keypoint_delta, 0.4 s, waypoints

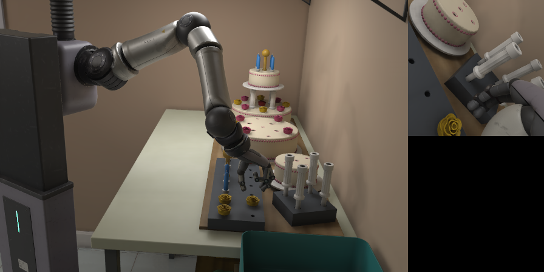R 139 457 958, 0 100 0, 98 0 22, 36, tips 13 15 104, 20 64 105, 6 64 105, -9 34 56. Base. Camera 547, 1 32 95, 100 -3 0

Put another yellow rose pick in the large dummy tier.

R500518502496500499504500501t500501500i500500500m500500500r500500500 B500500500
